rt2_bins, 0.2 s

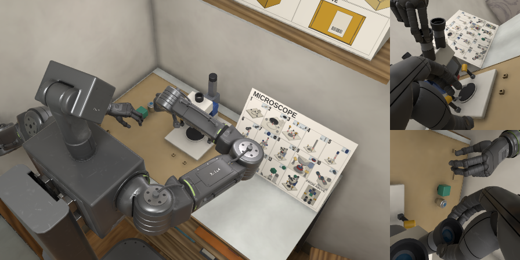R 462 105 262, 73 5 -68, -39 85 -36, 33, tips 13 16 104, 20 61 105, 5 62 104, -9 36 48, -18 35 43. L 371 223 157, 27 -32 -91, -58 70 -42, 38, tips 12 -14 105, 20 -65 105, 5 -65 105, -8 -34 55, -18 -32 50. Base. Camera -182 -554 1278, 47 40 -78, 64 -76 0

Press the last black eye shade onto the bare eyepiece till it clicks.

0 130 128 127 128 128 128 200 128 130 126 128 127 128 128 126 128 128 129 128 128 128 128 128 128 128 128 128 128 133 128 128 128 128 128 128 128 128 128 128 128 128 128 128 128 128 128 128
